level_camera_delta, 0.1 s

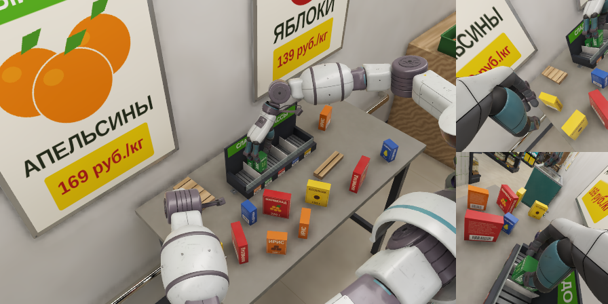R 62 1194 1184, 0 100 -2, -75 -1 -66, 33, tips 21 30 153, 34 83 155, 9 83 154. L -182 1066 782, 0 100 0, 41 0 -91, 20, tips 21 -38 153, 34 -78 154, 9 -79 155. Base. Camera 1338, -4 70 71, 100 5 0

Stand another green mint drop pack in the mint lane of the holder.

R501504500500501500485t500515497i499492498m500493498 L501501500500500500499t500500500m500500500 B500500500
